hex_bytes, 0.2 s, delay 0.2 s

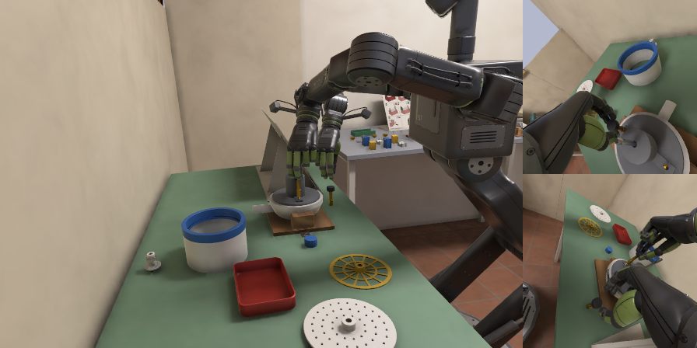R 190 347 1039, 0 100 -1, -47 0 -88, 32, tips 15 23 124, 24 70 125, 6 71 125, -10 40 66, -22 39 60. L 78 302 914, -1 100 0, 34 0 94, 17, tips 15 -31 124, 23 -63 125, 6 -63 125, -10 -43 56, -22 -42 51. Base. Camera 457, -2 31 95, 100 7 0

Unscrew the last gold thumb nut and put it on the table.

7FC8008028008008009817FE7B28007F384E80080084A7FF8008008008008008007FE8067DD800800800FA77F480280C800800800800800800800800800800800800800800800
